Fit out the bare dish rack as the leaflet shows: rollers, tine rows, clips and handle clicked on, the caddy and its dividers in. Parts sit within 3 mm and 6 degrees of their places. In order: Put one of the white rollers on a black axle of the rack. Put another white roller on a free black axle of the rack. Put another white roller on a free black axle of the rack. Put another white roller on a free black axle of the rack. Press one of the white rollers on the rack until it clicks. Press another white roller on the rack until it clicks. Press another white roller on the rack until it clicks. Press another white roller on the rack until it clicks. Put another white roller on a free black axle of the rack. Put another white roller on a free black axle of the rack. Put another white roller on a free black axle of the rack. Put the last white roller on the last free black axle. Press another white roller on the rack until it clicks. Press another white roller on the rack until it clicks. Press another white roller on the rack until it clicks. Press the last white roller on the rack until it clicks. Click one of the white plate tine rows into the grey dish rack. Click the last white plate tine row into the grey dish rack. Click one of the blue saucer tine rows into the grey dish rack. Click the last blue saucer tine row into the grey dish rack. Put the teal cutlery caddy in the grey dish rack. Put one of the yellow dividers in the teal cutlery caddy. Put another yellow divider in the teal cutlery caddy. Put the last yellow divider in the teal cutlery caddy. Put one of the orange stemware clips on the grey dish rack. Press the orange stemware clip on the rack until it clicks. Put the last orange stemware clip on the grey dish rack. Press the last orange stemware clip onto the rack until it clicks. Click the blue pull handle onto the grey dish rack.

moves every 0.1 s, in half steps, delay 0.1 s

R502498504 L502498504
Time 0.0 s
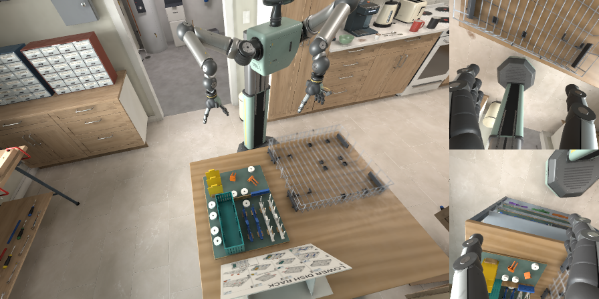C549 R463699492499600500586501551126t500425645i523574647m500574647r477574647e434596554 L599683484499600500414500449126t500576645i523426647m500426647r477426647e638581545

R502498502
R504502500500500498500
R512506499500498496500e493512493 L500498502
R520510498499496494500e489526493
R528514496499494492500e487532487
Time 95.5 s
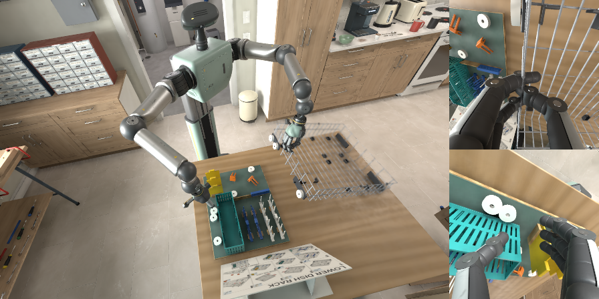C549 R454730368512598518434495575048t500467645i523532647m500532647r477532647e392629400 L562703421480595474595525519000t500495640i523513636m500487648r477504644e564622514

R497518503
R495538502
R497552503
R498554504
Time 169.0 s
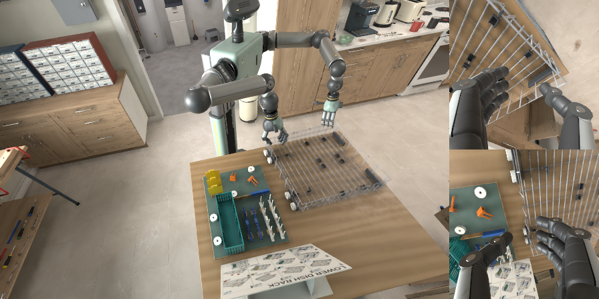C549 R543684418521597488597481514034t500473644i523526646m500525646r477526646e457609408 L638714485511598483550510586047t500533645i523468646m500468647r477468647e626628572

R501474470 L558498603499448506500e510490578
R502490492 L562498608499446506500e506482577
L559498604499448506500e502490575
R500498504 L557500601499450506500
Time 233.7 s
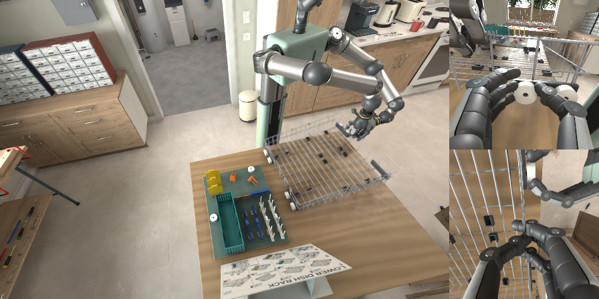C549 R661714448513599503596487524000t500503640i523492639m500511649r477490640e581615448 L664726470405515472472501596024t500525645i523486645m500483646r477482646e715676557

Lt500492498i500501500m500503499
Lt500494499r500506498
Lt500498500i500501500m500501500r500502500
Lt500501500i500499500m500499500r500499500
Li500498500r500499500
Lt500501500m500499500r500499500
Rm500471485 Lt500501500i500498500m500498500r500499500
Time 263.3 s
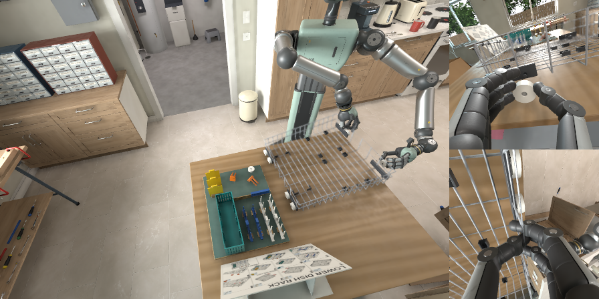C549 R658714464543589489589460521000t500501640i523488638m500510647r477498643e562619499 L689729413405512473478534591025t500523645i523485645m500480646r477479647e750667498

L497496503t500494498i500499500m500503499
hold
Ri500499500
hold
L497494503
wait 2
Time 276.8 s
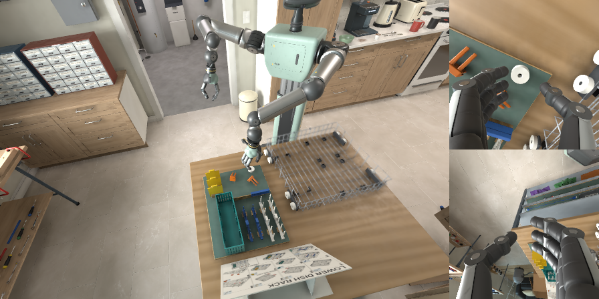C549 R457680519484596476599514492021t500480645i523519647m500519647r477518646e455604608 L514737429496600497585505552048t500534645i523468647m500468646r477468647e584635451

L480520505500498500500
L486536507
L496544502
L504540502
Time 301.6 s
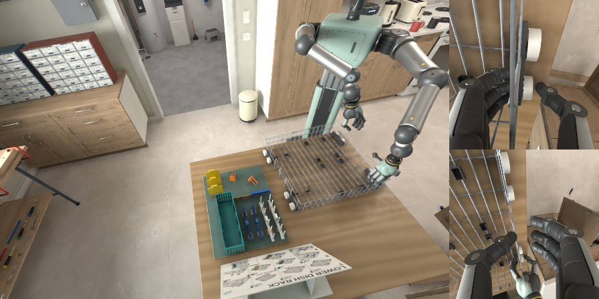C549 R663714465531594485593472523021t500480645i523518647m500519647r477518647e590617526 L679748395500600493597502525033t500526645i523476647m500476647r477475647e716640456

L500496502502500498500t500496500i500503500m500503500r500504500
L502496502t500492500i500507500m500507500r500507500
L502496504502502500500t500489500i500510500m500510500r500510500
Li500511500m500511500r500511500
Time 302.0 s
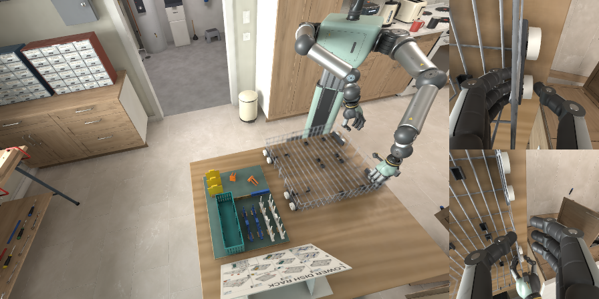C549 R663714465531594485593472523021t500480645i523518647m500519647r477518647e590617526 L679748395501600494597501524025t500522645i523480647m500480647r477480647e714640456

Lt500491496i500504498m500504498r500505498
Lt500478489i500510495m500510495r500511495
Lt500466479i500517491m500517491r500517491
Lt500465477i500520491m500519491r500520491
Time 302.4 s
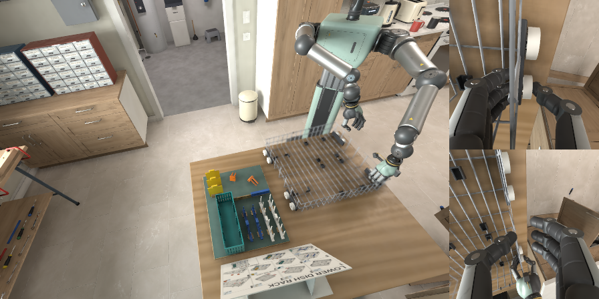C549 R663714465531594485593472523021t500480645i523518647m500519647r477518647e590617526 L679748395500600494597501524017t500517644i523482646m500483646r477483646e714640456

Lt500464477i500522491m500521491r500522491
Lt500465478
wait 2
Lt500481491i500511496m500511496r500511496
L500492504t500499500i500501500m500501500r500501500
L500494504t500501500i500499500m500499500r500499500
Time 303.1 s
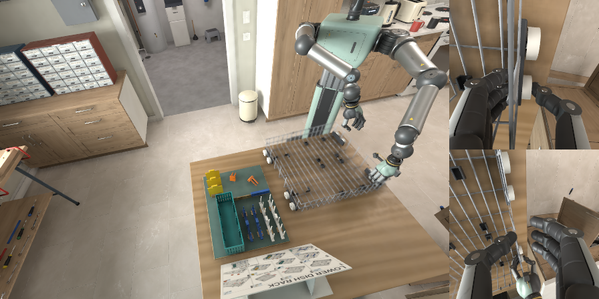C549 R663714465531594485593472523021t500480645i523518647m500519647r477518647e590617526 L679748395500600494597501524017t500517644i523483646m500483646r477483646e714640456

L500496508
L497496524502500500500t500500499i500499499m500499499r500499499
L492496540506500502500i500499500m500499500r500499500
L488496551506500502500t500505500i500496500m500496500r500496500
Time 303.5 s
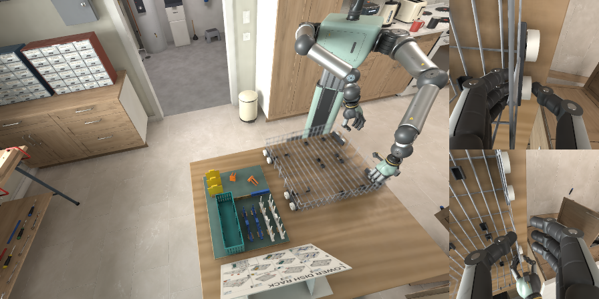C549 R663714465531594485593472523021t500480645i523518647m500519647r477518647e590617526 L679748397500600495597501524021t500519644i523480646m500481646r477481646e716639456

L488496553506500502500t500507500i500494500m500494500r500495500
L488498551506500502500i500496500m500496500
L488498545506500502500t500504500
L493498528t500502501m500500501
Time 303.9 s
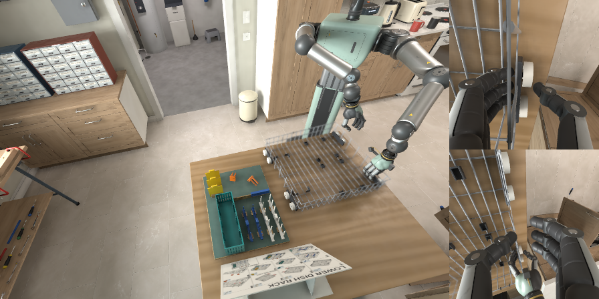C549 R663714465531594485593472523021t500480645i523518647m500519647r477518647e590617526 L676747408499600500597501524031t500525644i523475646m500476646r477476646e722638456

L497496512
hold
hold
L500500504t500498500i500501501m500502500r500501500
L500500506498498500500t500495500i500504501m500506500r500505501
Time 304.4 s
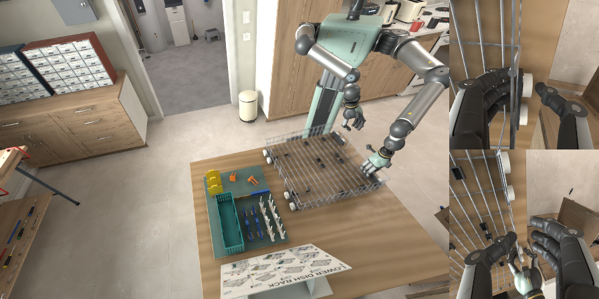C549 R663714465531594485593472523021t500480645i523518647m500519647r477518647e590617526 L675747410499600501597501524033t500526645i523475646m500476647r477475646e722638456

L500500504t500492500i500508500m500509500r500508500
Lt500489500i500510500m500511500r500510500
Lt500495500i500506500m500501500r500506500
Lt500499500i500501500m500502499r500501500
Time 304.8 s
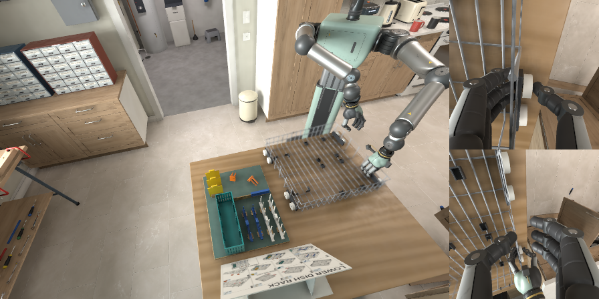C549 R663714465531594485593472523021t500480645i523518647m500519647r477518647e590617526 L675748410498600500597501525020t500519646i523482647m500482648r477482647e722638456

Lt500489496i500505498m500507497r500505498
Lt500476488i500512495m500515494r500513495
Lt500465478i500520491m500522491r500520491
Lt500463476i500522490m500523490r500522490
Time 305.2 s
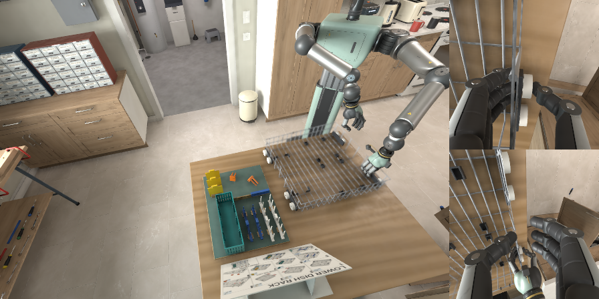C549 R663714465531594485593472523021t500480645i523518647m500519647r477518647e590617526 L675748410498600500597501525016t500517644i523483646m500483647r477483646e723638456

Lm500524490r500522490
hold
Lt500472485i500517494m500518494r500517494
L502494504t500490496i500506498m500506498r500506498
Lt500501500i500499500m500499500r500499500
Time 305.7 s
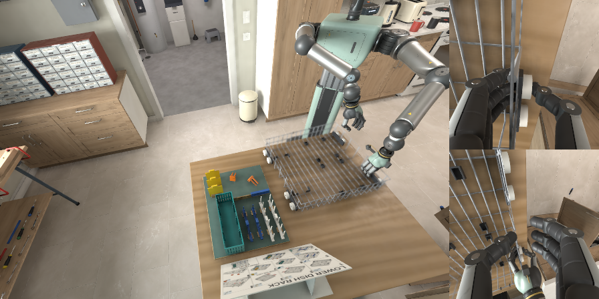C549 R663714465531594485593472523021t500480645i523518647m500519647r477518647e590617526 L675748410498600500597502525016t500516644i523483646m500483647r477483646e723638456

hold
L500492504
L500472504t500500499i500500499m500500499r500500499
L500446504t500503499i500498499m500498499r500498499
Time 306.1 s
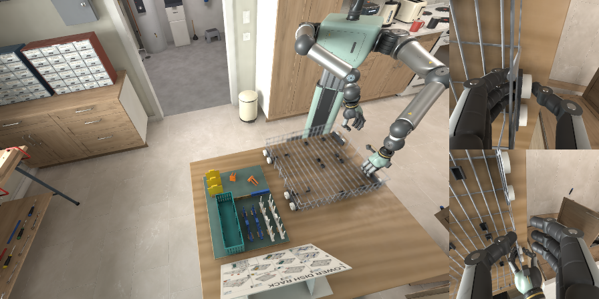C549 R663714465531594485593472523021t500480645i523518647m500519647r477518647e590617526 L675747411499600500597501525020t500518644i523481647m500480647r477480647e723637456

L500420504t500508500i500494500m500494500r500494500e510456502
L500408504t500509501i500493500m500493500r500493500e506448502
L498400502i500495500m500495500r500495500
L498400504i500498500r500498500
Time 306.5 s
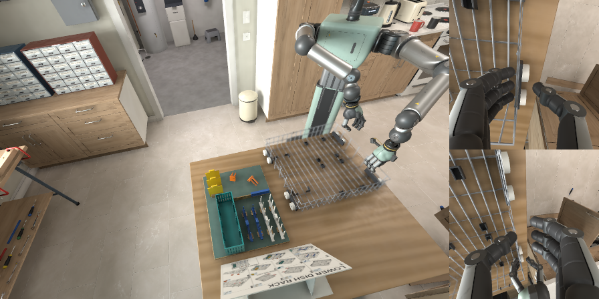C549 R663714465531594485593472523021t500480645i523518647m500519647r477518647e590617526 L676730411498600500597502525032t500525644i523475646m500475647r477475646e728626457

L498416504
L500432502
L500462504
L500486504
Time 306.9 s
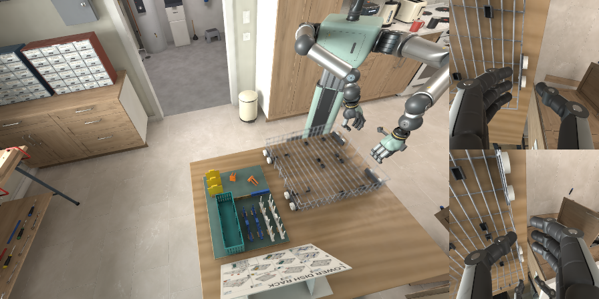C549 R663714465531594485593472523021t500480645i523518647m500519647r477518647e590617526 L676713411498600500597502525036t500527645i523474646m500474646r477474646e730620458

hold
hold
R475490517500500502500 L491502530t500499500i500501500m500501500r500501500
R448482534498500506500 L485504559t500498500e516498503
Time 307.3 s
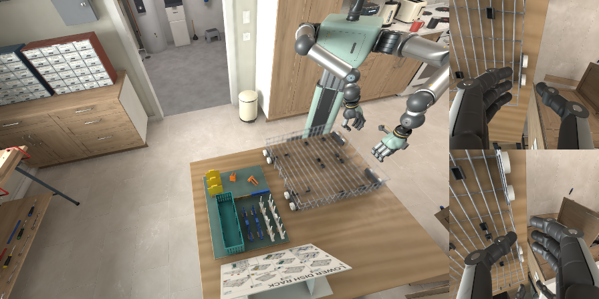C549 R662714465531594485593473523021t500480645i523518647m500519647r477518647e588616526 L675713411499600500597501525036t500527645i523474646m500474646r477474646e730620458

R424476550498500508500 L478504585t500492498i500503499m500504499r500503499e516486505
R409472560498498510500 L473506603t500499500i500500501m500501500r500500501e516488505
R401470565499498512500 L473510611i500500501r500500501e514498503
R401470563499500512500 L473512611500500500500t500503501
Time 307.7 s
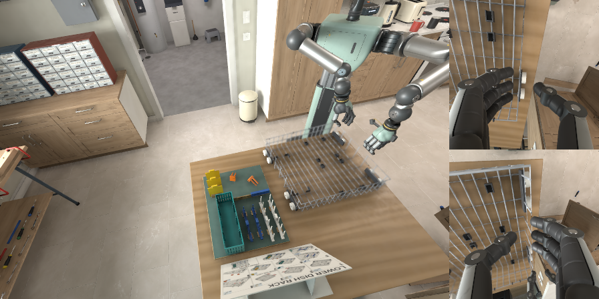C549 R644709475525596484595479524021t500480645i523518647m500519647r477518647e573608536 L670715430499600500597501525030t500524644i523475646m500476646r477475646e735618459

R403470561499500512500 L473510609
R401470561499498512500e441462563 L471510609r500501500
R401470561499498512500e445462569 L471510609
R401470563499500512500e447466573 L473510605
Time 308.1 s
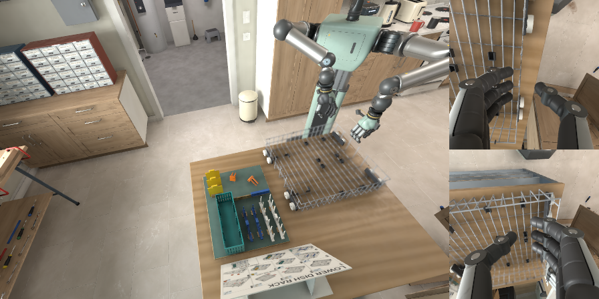C549 R623703488516597482596488525021t500480645i523518647m500519647r477518647e560600550 L664717453499600500597501525033t500526645i523475647m500475646r477475647e733620458

R401472565499500512500e450470578 L478508591
R399470563499498512500e454474582 L483506571
R401470563499498512500e456480586 L490502539
R403470561499500512500e460484588 L497498512
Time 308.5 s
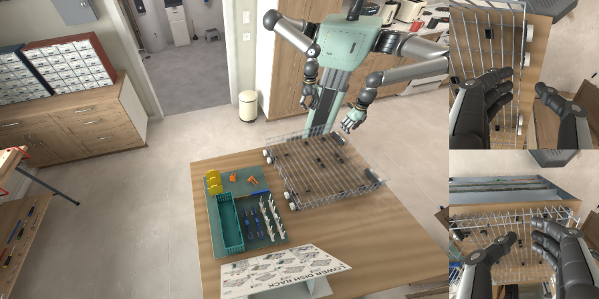C549 R600697501508598480597497526021t500480645i523518647m500519647r477518647e549594569 L660719471499600500597501525033t500526645i523475647m500475646r477476647e727620457

R403472561499500512500e464488592
R403472561499500512500e470494593 L502500502
R403470563499500512500e474498597
R403470563499498512500e476506597
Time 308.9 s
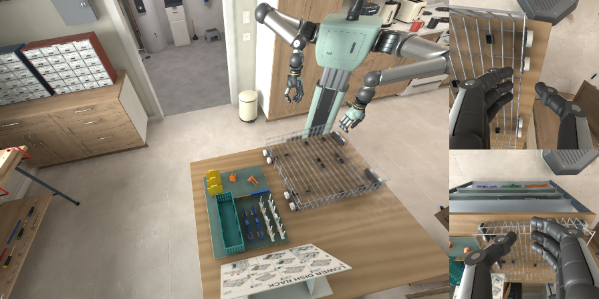C549 R578690514499598478596506526021t500480645i523518647m500519647r477518647e541592591 L660720471499600500597501525033t500526645i523475647m500475646r477476647e727621457

R403470563499498512500e482512595
R401472561499500512500e486518595
R403472559499500512500
R409472556499500514500
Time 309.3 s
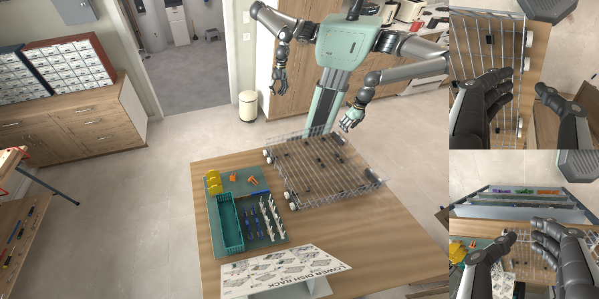C549 R559685526492597477595514526021t500480645i523518647m500519647r477518647e538595609 L660720471499600500597501525033t500526645i523475647m500475646r477476647e727621457

R422476548499500512500
R440482537498500508500
R467488520500500506500
R490494506
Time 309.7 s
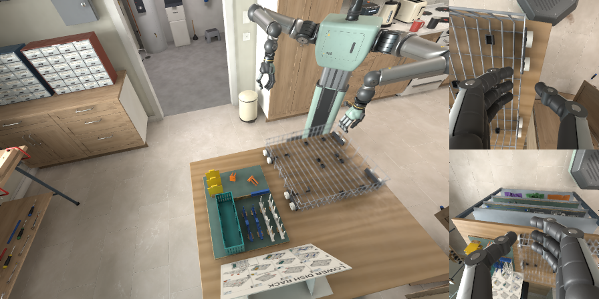C549 R540680537485596475594521526021t500480645i523518647m500519647r477518647e537603626 L660719472499600500597501525033t500526645i523475647m500475646r477476647e727621457

hold
hold
hold
hold
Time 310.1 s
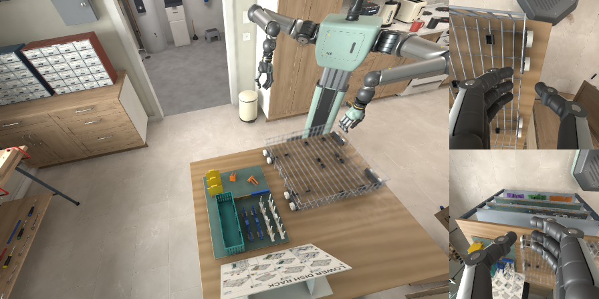C549 R540680537484596476594522527021t500480645i523518647m500519647r477518647e537603626 L660720471499600500597501525033t500526645i523475647m500475646r477476647e727620457

R504498502 L502498502
L504500500
hold
hold
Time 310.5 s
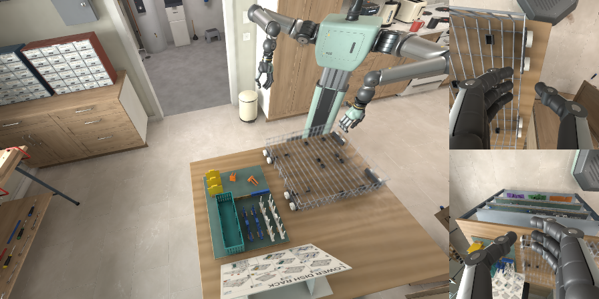C549 R540680537484596476594522527021t500480645i523518647m500519647r477518647e537603625 L660720471499600500597501525033t500526645i523475647m500475646r477476647e727621457

hold
L502498502
L502512504
L502534504
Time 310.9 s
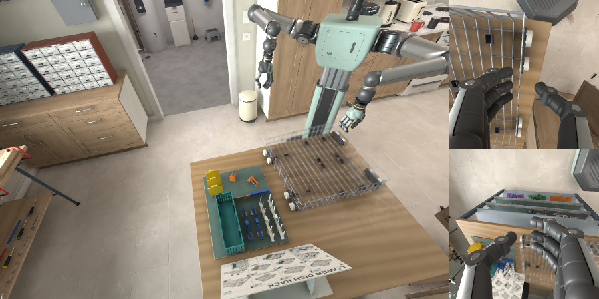C549 R540680537484596476594522527021t500480645i523518647m500519647r477518647e537603625 L660721471499600500597501525033t500526645i523475647m500475646r477476647e727621457

L504558504
L504572502e484536495
L502578500
L502574500
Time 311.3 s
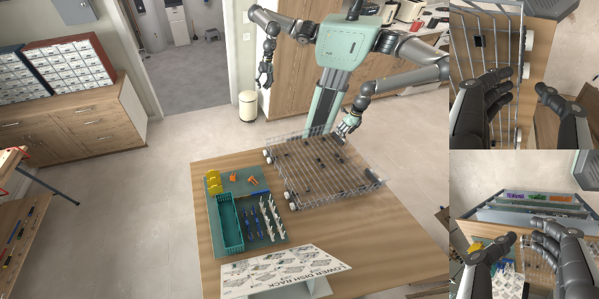C549 R540680537484596476594522527021t500480645i523518647m500519647r477518647e537603625 L660736471499600501597500525033t500526645i523475647m500475646r477476647e724629456

L502566502
L502552502
L502536502
L502514502
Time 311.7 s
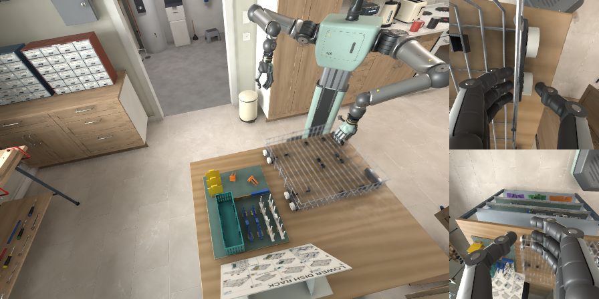C549 R540680537484596476594522527021t500480645i523518647m500519647r477518647e537603625 L660748472499600501597501525033t500526645i523475647m500475646r477476647e722637456

hold
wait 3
L502498500
hold
L502498500
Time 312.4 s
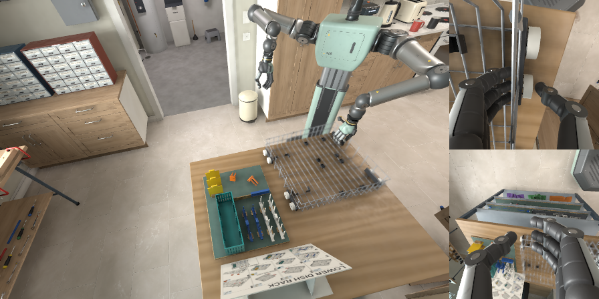C549 R540680537484596476594522527021t500480645i523518647m500519647r477518647e537603625 L660748471499600500597501525033t500526645i523475647m500475646r477476647e722637456

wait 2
L502498500500502500500t500498500i500503500m500501500r500502500
L504498500t500495500i500506500m500505500r500506500
Lt500491500i500509500m500508500r500509500
Lt500489500i500511500m500510500r500511500
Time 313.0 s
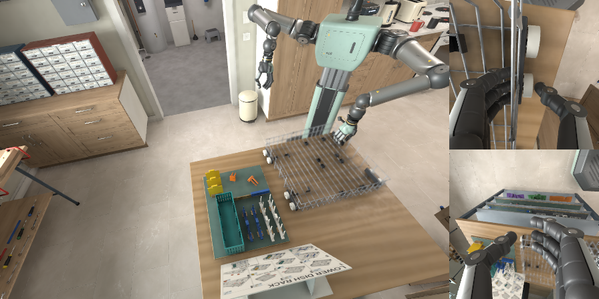C549 R540680537484596476594522527021t500480645i523518647m500519647r477518647e537603625 L661748471499600500597501524028t500523645i523479647m500478646r477479647e722637456

Lt500495500i500503499m500510500r500503499
Lt500497498i500503498m500501499r500503498
Lt500484493i500509496m500506497r500509496
Lt500471484i500517493m500514493r500517493
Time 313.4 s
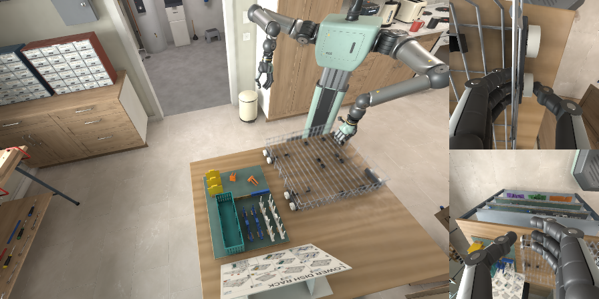C549 R540680537484596476594522527021t500480645i523518647m500519647r477518647e537603625 L660748471499600500597501524019t500519645i523482647m500482647r477482647e722637456

Lt500463476i500523490m500521491r500523490
Lt500465477
Lt500466478i500523490r500523490
Lm500521491
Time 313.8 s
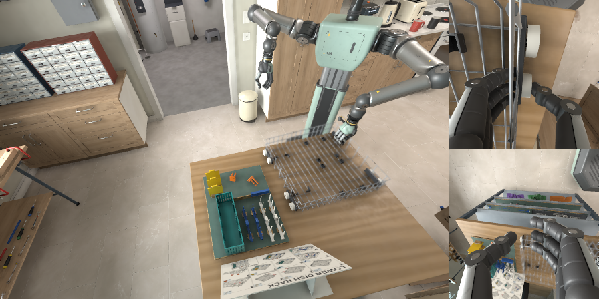C549 R540680537484596476594522527021t500480645i523518647m500519647r477518647e537603625 L660748471499600500597501524016t500516643i523483646m500483646r477483646e722637456

Lt500473486i500518494m500516494r500518494
Lt500490496i500506498m500506498r500506498
L502496502t500501500i500499500m500499500r500499500
hold
L502498506
L497498522502500500500t500500499i500500499m500499500r500500499
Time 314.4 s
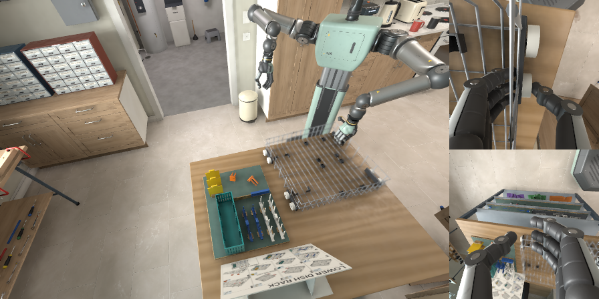C549 R540680537484596476594522527021t500480645i523518647m500519647r477518647e537603625 L660748471499600500597501524020t500518644i523481647m500481646r477481647e722637456

L494498538506500500500t500502500i500498500m500498500r500498500e484502499
L490498547506500502500t500506500i500495500m500495500r500495500e482502499
L490498549506500502500t500507501i500494500m500494500r500494500e482502499
Re502492496 L490498547506500502500i500496500m500497500r500496500
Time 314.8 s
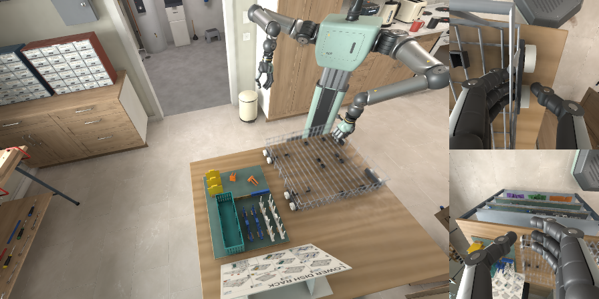C549 R540680537484596476594522527021t500480645i523518647m500519647r477518647e537603625 L659748479498600504597501524026t500521644i523477647m500477646r477478647e719637456

L490498543506500502500i500499500r500499500
L495500526
L500500510
hold
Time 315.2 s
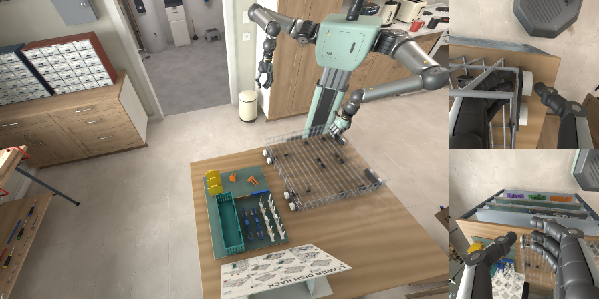C549 R540680537484596476594522527021t500480645i523518647m500519647r477518647e537602625 L657748486498600507597500524033t500525645i523475647m500475646r477475647e717638456

hold
L502498500t500499500i500502500m500501500r500502500
Lt500496500i500505500m500505500r500505500
Lt500492500i500508500m500508500r500508500
L502502502t500490500i500510500m500511500r500510500
L502502502500498502500t500497500i500501500m500501500r500501500
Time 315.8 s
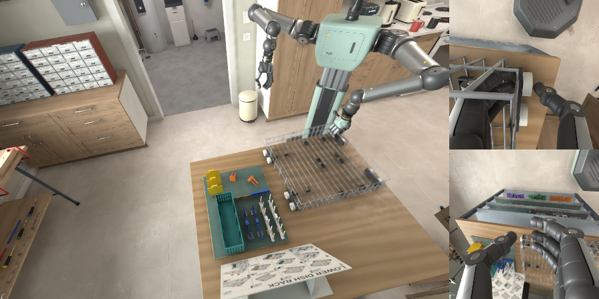C549 R540680537484596476594522527021t500480645i523518647m500519647r477518647e537602625 L657747486498600507597500524023t500521645i523480647m500480647r477481647e717638456

Lt500493497i500504498m500503498r500504498
L504500502500500500500t500479489i500510495m500509495r500510495
L502500502t500468480i500518492m500518492r500519492
Lt500467479i500520491m500519492r500520491
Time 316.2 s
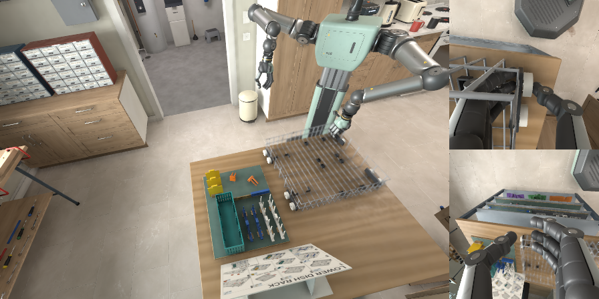C549 R540680537484596476594522527021t500480645i523518647m500519647r477518647e537602625 L657748487497600507597501525018t500518644i523482646m500482646r477482646e717638456

Lt500466479i500521491m500520492r500521491
Lt500467480i500520492
hold
hold
L502496502
hold
hold
L502498502
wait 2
L502496502t500482492i500510497m500510497r500511497
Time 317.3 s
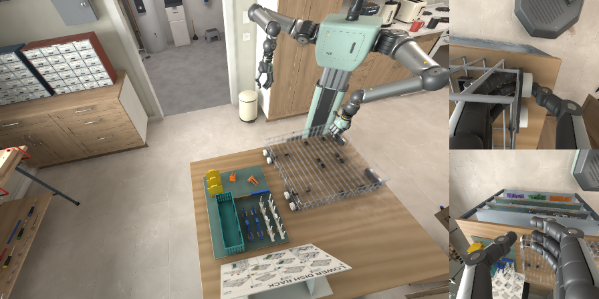C549 R540680537484596476594522527021t500480645i523518647m500519647r477518647e537602625 L657748487497600507597501525016t500517643i523483645m500483645r477483646e717638456

Lt500500499i500501500m500501500r500501500
Lt500501500i500499500m500499500r500499500
L502494500
L504476496t500499500i500499500m500499500r500499500
L506450490t500500499
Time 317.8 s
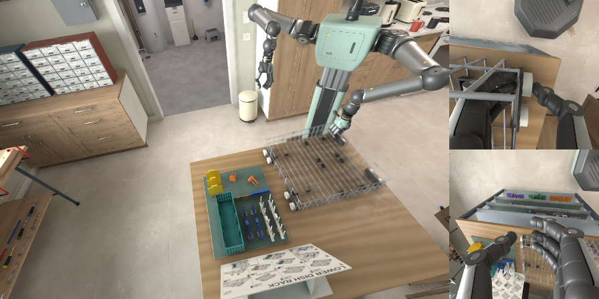C549 R540680537484596476594522527021t500480645i523518647m500519647r477518647e537602625 L657746486497600507597501525021t500519643i523481646m500481646r477481646e718637456

L506424492t500504500i500495500m500496500r500495500
L502408496t500507501i500494500m500495500r500494500
L502400498m500495500e516438503
L502402500t500505502m500496501e514438505
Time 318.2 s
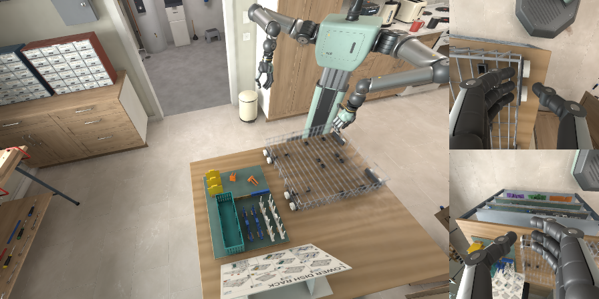C549 R540680537484596476594522527021t500480645i523518647m500519647r477518647e537602625 L657730485497600507597501525028t500523644i523477646m500477646r477477646e722630456

L500414500t500504501i500498501e514448505
L502434500r500499501e504454508
L502462500e498468506
L502488502r500499500
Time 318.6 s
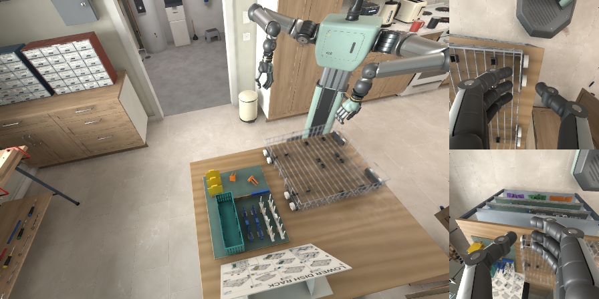C549 R540680537484596476594522527021t500480645i523518647m500519647r477518647e537602625 L657713485497600507597501525035t500527645i523474647m500475647r477474647e725618458

hold
hold
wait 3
L502500502
hold
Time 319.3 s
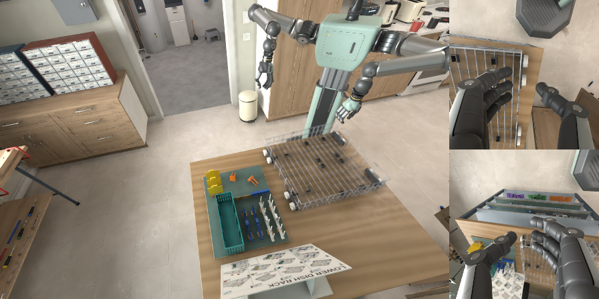C549 R540680537484596476594522527021t500480645i523518647m500519647r477518647e537602625 L657713485497600507597501525035t500527645i523474647m500475647r477474646e725616458

hold
hold
L502512506t500499500i500501500m500501500
L500526508t500496499i500503499m500502499r500502500
L500532510t500499500i500501500m500501500r500501500
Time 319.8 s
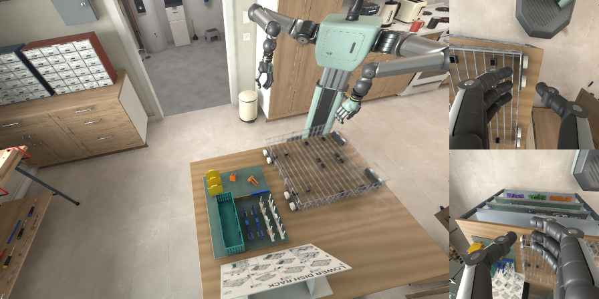C549 R540680537484596476594522527021t500480645i523518647m500519647r477518647e537602625 L657716486497600507597501525034t500527645i523475647m500475646r477474646e724618457

L500528510t500497500i500502500m500502500r500501500
L500516506t500501500i500500501m500500501
Li500500499
Li500499500m500499500
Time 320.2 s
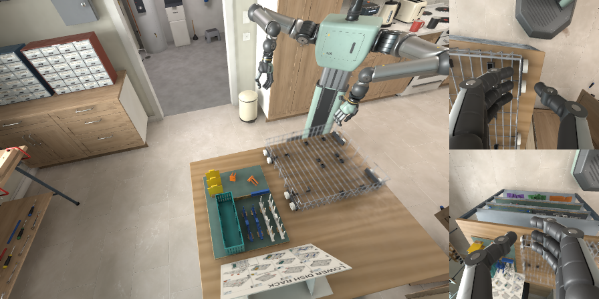C549 R540680537484596476594522527021t500480645i523518647m500519647r477518647e537602625 L657720487497600507597501525033t500526645i523476646m500476647r477475646e722621457

hold
L502502500
L504522496
L506546494
L506564496i500501500e488536497
